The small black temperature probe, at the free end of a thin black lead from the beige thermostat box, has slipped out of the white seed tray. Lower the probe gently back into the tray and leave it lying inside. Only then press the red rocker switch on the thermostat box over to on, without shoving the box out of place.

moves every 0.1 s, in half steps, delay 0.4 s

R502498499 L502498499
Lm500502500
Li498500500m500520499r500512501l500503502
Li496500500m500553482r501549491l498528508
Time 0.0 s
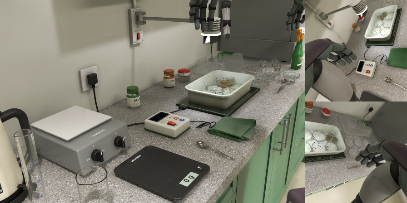C522 R619547506500600500485500599114t515476637i521609641m504609641r487610636l472611618e690497413 L534531431500600500515500401114t515524637i521391641m504391641r487390636l472389618e576507329

Li495500500m502566459r502571464l501567494
Li496500500m503551444r504561438l505576460
Lr502529447l507548439
Lr502507474l504514452
Lm500501494r501501492l502499481
Lt500499500i500501500r500500495l501498494
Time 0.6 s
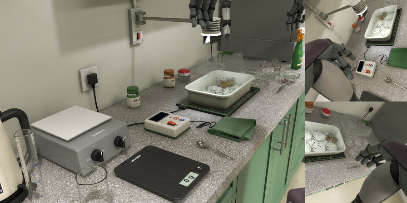C522 R619546506500600500485500599114t515476637i521609641m504609641r487610636l472611618e690497413 L534531431500600500515500401088t515525637i517391641m505453612r489452615l471439622e576507329

L502508506500496500500t500489502i500512500
L502520516500490500500t500487502
L505546535498480501500t500484502i500512500
L505572555498470504500i500512500
L506594572498460504500i500512500
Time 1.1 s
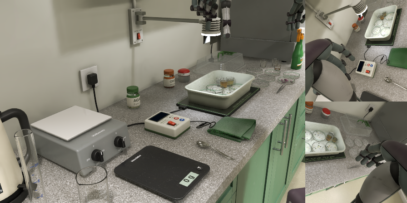C522 R619546506500600500485500599114t515476637i521609641m504609641r487610636l472611618e690497413 L534531431500600500515500401081t515525637i515391641m507465581r491468571l478469564e576507329

L506610585498454504500t500499498i500512495
L507616589498450504500t500497497i500512487
L506620592498448504500t500493496i500512483
L508622593498448504500t500488489i500511487
L506622595498448504500t500488485i500511494
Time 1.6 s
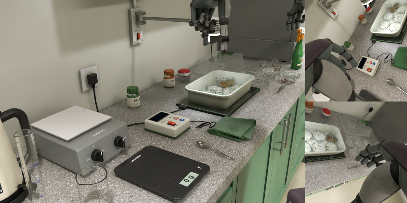C522 R619546506500600500485500599114t515476637i521609641m504609641r487610636l472611618e690497413 L535543440499600498533499406052t515506641i515413641m507465580r491468570l478468563e579504333

L506622595501448504500t499490486i500511499
L506622595501450504500t500488491i501511500
L507616589501454504500t500489496i501505500
L506604582500458503500t501488499i500503500
L506590575502462503500t500499500i500503499m500500499
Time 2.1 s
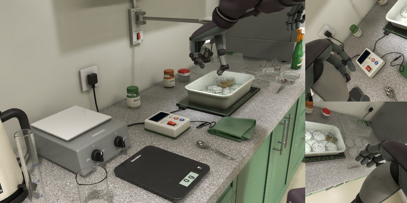C522 R619546506500600500485500599114t515476637i521609641m504609641r487610636l472611618e690497413 L535567459497600495564498423029t516493627i515432622m507465580r491468570l478468563e584497351

L504588573502464503500t500504500i500501500e318568606
L504592576502466503500t500501500e325590618
L504600576502470503500t500498500m500499501e350602629
L504604573501476504500e386602626
L506594559500484503500t501495500e422588608
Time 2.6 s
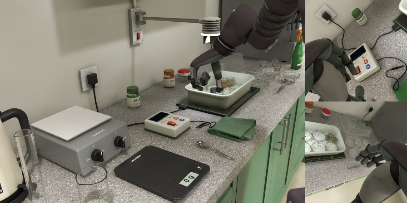C522 R619547507500600500485500599114t515476637i521609641m504609641r487610636l472611618e690497413 L536589476497600492584498446012t516480622i516441622m507465580r491468570l478468563e564497375

L506574543500490503500t500494498i501507497m500500499r500500499l500500499e452570581
L504548528501494502500t501487496i503514493m500500496r500500496l500500497
Lt500498500i500504499m500500499r501500500l500500499
L504508505t500502502i499494503m500500501r500500502l500500501
hold
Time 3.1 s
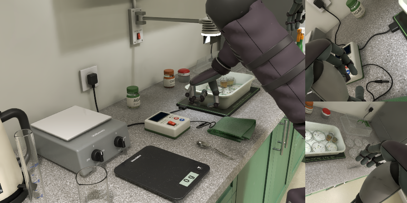C522 R619547507500600500485500599114t515476637i521609641m504609641r487610636l472611618e690497413 L537609490497600491592499462010t516478622i516440623m507465580r491468570l478468563e536515399

Lt500503501r500500501
hold
hold
hold
L502496496
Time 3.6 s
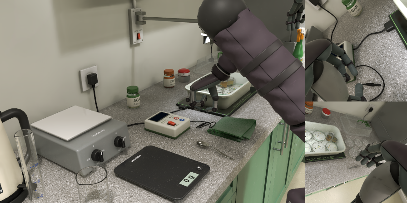C522 R619546506500600500485500599114t515476637i521609641m504609641r487610636l472611618e690497413 L537613493497600492593500463007t516475622i516441623m507465579r491468570l478468562e533521405

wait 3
L502506499
L502516499
L502534499500502500500
L502548499500504500500
L502556499
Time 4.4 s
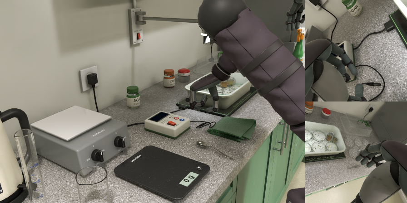C522 R619546506500600500485500599114t515476637i521609641m504609641r487610636l472611618e690497413 L537613493497600492593500463008t516475622i516440623m507465579r491468570l478468563e533520405

L502556499
L502548499500502500500
L502536499
L502524499
L502512499
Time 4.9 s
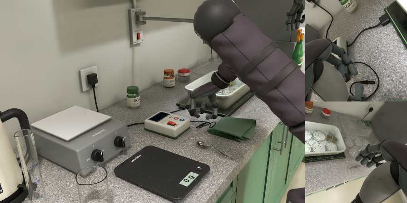C522 R619546506500600500485500599114t515476637i521609641m504609641r487610636l472611618e690497413 L537621493497600492593500462008t516475622i516440623m507465579r491468570l478468563e531523407

L502506499
hold
hold
Lt501495500i500504501
hold
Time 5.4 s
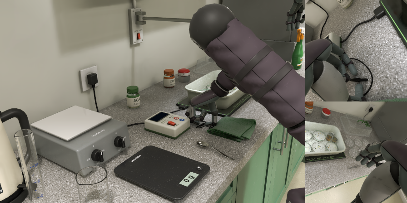C522 R619546506500600500485500599114t515476637i521609641m504609641r487610636l472611618e690497413 L537627493497600492592500461008t516475622i516441622m507465579r491468570l478468563e529527410

Li500504501
Li500504501
Li500504501
Lt500499500i500504501
Lt500498500i500504500
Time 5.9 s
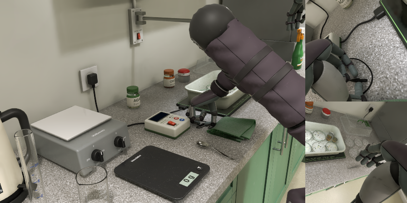C522 R619547506500600500485500599114t515476637i521609641m504609641r487610636l472611618e690497413 L537627493496600492592500461002t517472621i517443622m507465579r491468570l478468563e529527410

Lt500497500i500505500
Lt500501500i500500501
Lt500499499i500502499m500500499r500500499l500500499
Lt500496498i501504498m500500496r500500496l500500497
hold
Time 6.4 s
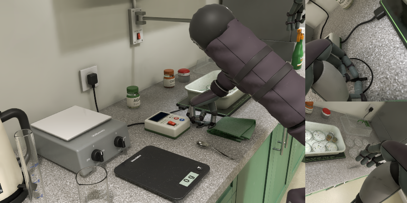C522 R619546506500600500485500599114t515476637i521609641m504609641r487610636l472611618e690497413 L537627493496600492592500461000t517470622i517447622m507465579r491468570l478468563e529527410

Lm500500496r500500496l500500497
L505500496m500500496r500499496l500499497e493506501
L503496498m500500496
L503486498m500500496r500499497l500499497
L503472498498502501500i500504499m500500496r500499497l500499497
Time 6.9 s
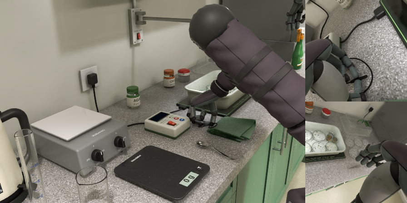C522 R619546506500600500485500599114t515476637i521609641m504609641r487610636l472611618e690497413 L537628493496600492592500461000t517468620i517448621m507465576r492468567l478468560e529527410

L505450503498506504500t500497499m500500496r500499497
L509432511495512507500i501504498m500499497r500499497l499499497
L516414530492518509500i501505498m500499498r499499497
L524408550489524511500m500498498r499499498l499499498
L531414572487528513500e522508544
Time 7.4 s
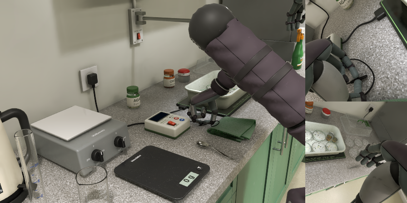C522 R619546506500600500485500599114t515476637i521609641m504609641r487610636l472611618e690497413 L537625493496600491592500461000t517468621i517449622m507465569r491466561l478466555e529527409

L538430587484532515500e519528566
L541458603484532515500t500496499r500499499l500499499e521548588
L544482613484532515500e528560603
L539500620486530514500e534568608
L534510621487528513500e543572606
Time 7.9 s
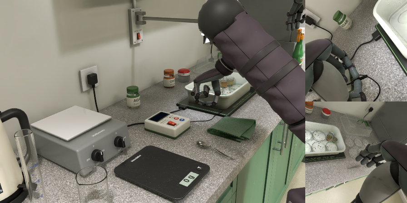C522 R619546506500600500485500599114t515476637i521609641m504609641r487610636l472611618e690497413 L540609501488598486585503448000t517468621i517450623m507463566r490465558l477465552e533523411

L519516618492522512500e544572595
L506518607495518509500
L497516587498512507500
L493512562498508504500
L495506535
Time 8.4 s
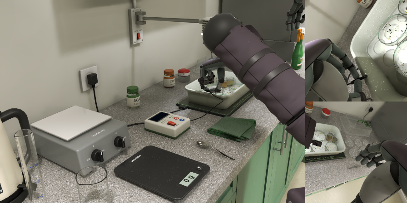C522 R619546507500600500485500599114t515476637i521609641m504609641r487610636l472611618e690497413 L547606524475595479572504431000t517468621i517450623m507463566r490464557l477464551e539534430

hold
L499500506
hold
hold
hold
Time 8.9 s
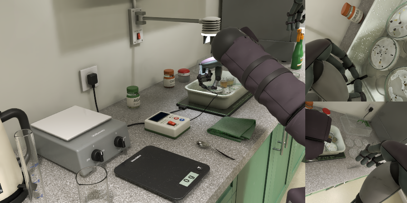C522 R619546506500600500485500599114t515476637i521609641m504609641r487610636l472611618e690497413 L546609539470593478567504426000t517468621i517450623m507463566r490464557l477464551e546544442

L497508500
L494520499503500500500
L488536502
L484548502
L486550501
L488546502e491528507
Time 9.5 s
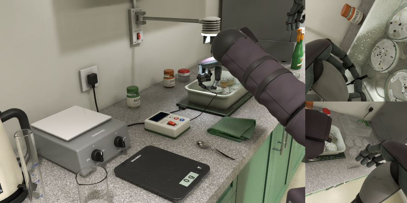C522 R619546506500600500485500599114t515476637i521609641m504609641r487610636l472611618e690497413 L546610540470593479567504426000t517468621i517450623m507463566r490464557l477464551e547545443

L494532499
L497520500
hold
L502502499
hold
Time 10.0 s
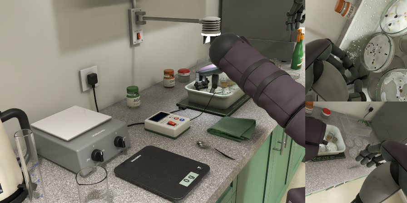C522 R619546506500600500485500599114t515476637i521609641m504609641r487610636l472611618e690497413 L543618541470593479567505426000t517468621i517450623m507463566r490464557l477464551e545548444

hold
Lt500498500i500503499
Lt500501500i500501500
Lt500502500i500498500
Lt500505501i500496500
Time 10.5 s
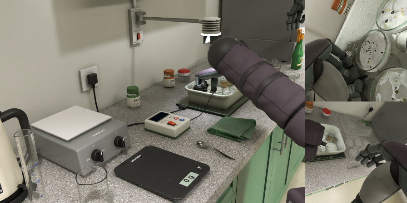C522 R619546506500600500485500599114t515476637i521609641m504609641r487610636l472611618e690497413 L543621541470593480567505426000t517468621i517450623m507463566r490464557l477464551e545550444

Lt499506502i499493499m500501503r500502503l500501503
Lt499504500m500501507r501503507l500502505
Lm500501507r501503509l500502505
Lm500500508r501502508l500501506
L500494497m500501507r500501506l501501505
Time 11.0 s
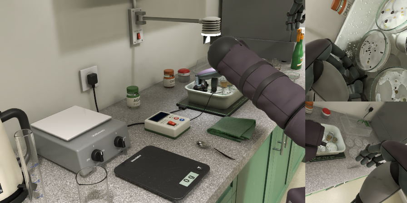C522 R619546506500600500485500599114t515476637i521609641m504609641r487610636l472611618e690497413 L543621541470593480567505426000t517470621i517448623m507463566r490464557l477464551e545550444

L502486496m500501506l501502505
L508472491m499500503
L518452481m499500502r500500501
L530436461502500499500i500501500
L540426438500500497500m500500501
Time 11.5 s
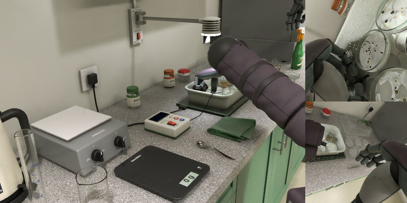C522 R619546506500600500485500599114t515476637i521609641m504609641r487610636l472611618e690497413 L543621541470593480567505426006t516474621i516442623m507464576r492468568l477467559e545550444

L540424415501500494500e478432441
L536430397501500492500e470426424
L518440384500500487500e462424407
L496452378500500484500e462422390
L470466376499500480500e460424376
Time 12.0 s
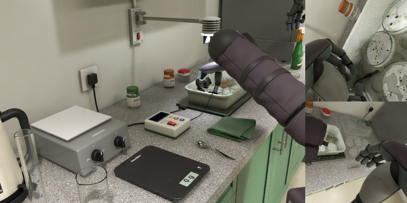C522 R619546506500600500485500599114t515476637i521609641m504609641r487610636l472611618e690497413 L547612536470593480567505426005t516474621i516442623m506465580r491468570l478468562e544543440

L449480374500500477500e466426361
L435490376502500473500e479426351
L426494375500500472500e499424348
L422496376502502470500
L422498378500502472500
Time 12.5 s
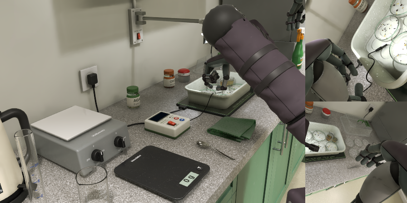C522 R619546506500600500485500599114t515476637i521609641m504609641r487610636l472611618e690497413 L550601514478596482566501425005t516474621i516442623m507465580r491468570l478468562e537527421

L422500378502502473500
L421500381503500478500
L419500385502500480500
L422500391502500483500
L430502405502500486500
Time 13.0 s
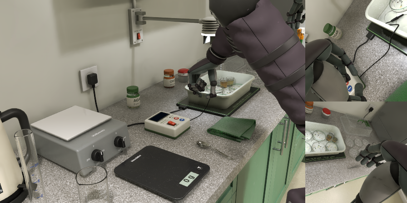C522 R619546506500600500485500599114t515476637i521609641m504609641r487610636l472611618e690497413 L536600490497598483565489425005t516474621i516442623m507465580r491468570l478468562e538511390

L444500427
L463498450501500494500
hold
hold
hold
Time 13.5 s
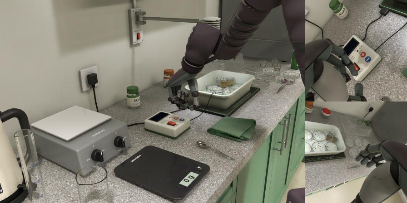C522 R619546506500600500485500599114t515476637i521609641m504609641r487610636l472611618e690497413 L521601467511598484562481424005t516474621i516442623m507465580r491468570l478468562e559499378

hold
hold
Li500500501
Lt515492504i499493504m500500507r500501502
Lt542472500i496455513m498488540r500502520l500501508
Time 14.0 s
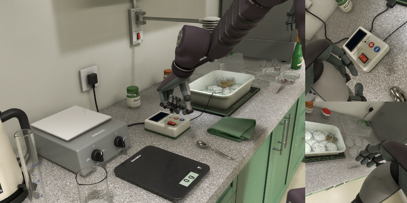C522 R619546506500600500485500599114t515476637i521609641m504609641r487610636l472611618e690497413 L516601461513598484562479424005t516474621i516442623m507465580r491468570l478468562e562498377

Lt555449487i501422502m496434565r496470560l495491538
Lt543434469i507416485m496379539r492406560l483446556
Lt509433459i513444475m500378495r491378524l481402529
Lt490455470i511475482r495404486l484410500
Lt486478484i506495495m502486490l495450481
Lt492497501i503505505m500512509r500488490l499487490
Lt495509512i502515514m500563527r501525516l501504503
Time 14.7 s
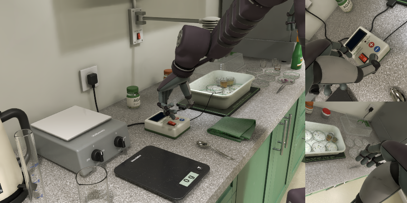C522 R619546506500600500485500599114t515476637i521609641m504609641r487610636l472611618e690497413 L516601461513598484562479424027t574428612i516367629m502405647r488440631l473459602e562498377

Lt488517519i502529523m501617496r506596515l507553519
Lt478523519i502532521m501615445r509626468l517596492
Lt478518511m501571426r507593426l519590452
Lt483511504i501512505m500518449l513548441
Lt491503499l505508464
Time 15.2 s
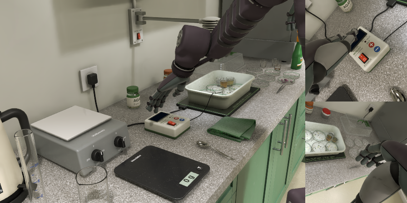C522 R619546506500600500485500599114t515476637i521609641m504609641r487610636l472611618e690497413 L516601461513598484562479424024t564384584i527347616m504344629r482344616l458369601e562498377

Lt497503501m500499492r500499493
L500500497m500498494r500499497l501498494
L502506499t500502501
L502516499
L502526499
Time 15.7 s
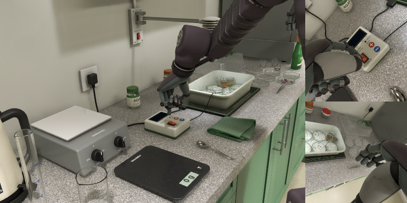C522 R619546506500600500485500599114t515476637i521609641m504609641r487610636l472611618e690497413 L516601461513598484562479424000t535409605i530382640m505470573r491471564l478472562e562498377

L502532499
L502532499
L503528498
L503520498
L503516498i500501501
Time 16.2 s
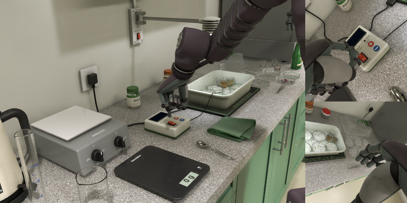C522 R619546506500600500485500599114t515476637i521609641m504609641r487610636l472611618e690497413 L516603462513598484562479424000t534411605i530382640m505468567r491470561l479470556e560498377

hold
Li500501501
hold
hold
L502496496
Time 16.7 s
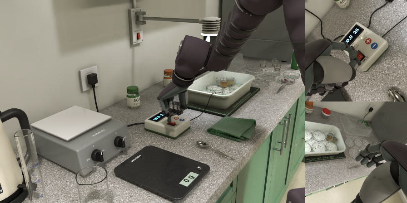C522 R619546506500600500485500599114t515476637i521609641m504609641r487610636l472611618e690497413 L516608462513598485562480424000t534411605i530382640m505468567r491470561l479470556e557499377

L503482495
L505458491
R503498498 L513432484
L525412473
L535404460
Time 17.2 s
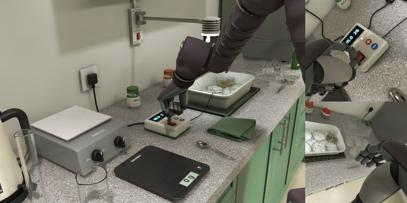C522 R619546506500600500485500599114t515476637i521609641m504609641r487610636l472611618e690497413 L516608462512598486562481424000t534411605i529383640m505468567r491470561l479470556e558499377

L542402454
L544408450e600486459
L539424456
L528444465
L518466478
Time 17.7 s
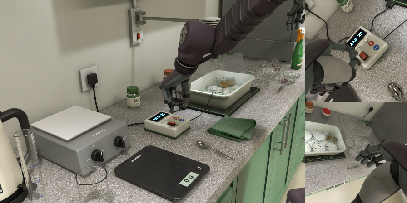C522 R619546506500600500485500599114t515476637i521609641m504609641r487610636l472611618e690497413 L518596458513598484562480424000t534411605i530383640m505468567r491470561l479470556e569496375

hold
hold
hold
hold
hold
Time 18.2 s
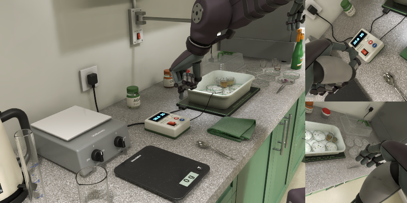C522 R619547506500600500485500599114t515476637i521609641m504609641r487610636l472611618e690497413 L525582450513598484562480424000t534411605i530383640m505468567r491470561l479470556e585494368

Lt500509510i499501500m500501505r500501501
Lt497536530i496503500m500499528r500503517l500504506
Lt488581538i493506500m499469562r498488553l498505534
Lt485594524i493506500m499437565r497451571l493476564
Lt484577504m499426543r496425556l491427558
Lt490543493r497438524l494418528
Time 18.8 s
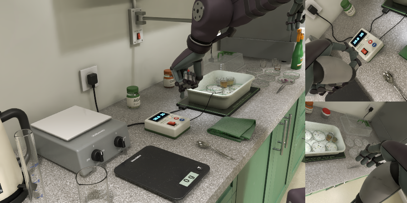C522 R619547506500600500485500599114t515476637i521609641m504609641r487610636l472611618e690497413 L525582450513598484562479424000t534415610i529384641m505469570r491471561l479470556e585494367

Lm500476501r500469503l499447501
Lr500483499l502478493
Ll501492496
Lr500492499
hold
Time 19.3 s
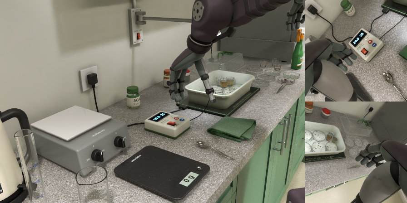C522 R619547506500600500485500599114t515476637i521609641m504609641r487610636l472611618e690497413 L525582450513598484562479424113t516521639i521390641m504396641r487403637l471402624e585494367

hold
hold
hold
hold
hold
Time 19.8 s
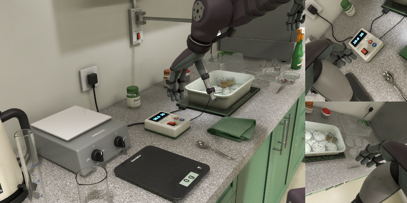C522 R619547506500600500485500599114t515476637i521609641m504609641r487610636l472611618e690497413 L525582450513598484562479424114t515524637i521390641m504391640r487390636l472393620e585494367

hold
hold
hold
hold
hold
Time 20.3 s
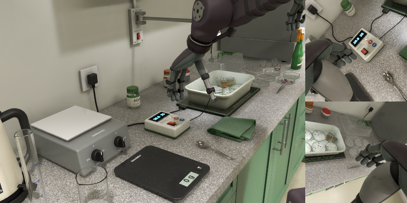C522 R619547506500600500485500599114t515476637i521609641m504609641r487610636l472611618e690497413 L525582450513598484562479424114t515524637i521390641m504391640r487390636l472393620e585494367

hold
hold
hold
hold
hold
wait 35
done
